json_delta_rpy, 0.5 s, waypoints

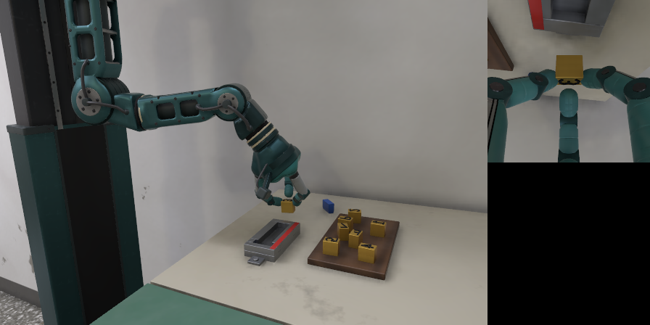R 335 240 887, -11 55 -83, -97 12 21, 16, tips 0 -21 152, 19 11 152, -5 3 145. Camera 745 -367 1129, -64 73 -22, 76 65 -4

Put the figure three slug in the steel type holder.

{"arm": {"position": {"x": 16.4, "y": -53.8, "z": -0.8}, "rotation": {"roll": 2.5, "pitch": -7.2, "yaw": -5.3}, "grip": 0.01, "thumb": {"thumb_x": 0.0, "thumb_y": 10.4, "thumb_z": -4.2}, "index": {"index_x": -13.6, "index_y": -7.8, "index_z": -6.2}, "middle": {"middle_x": 0.1, "middle_y": -0.4, "middle_z": 0.0}}}
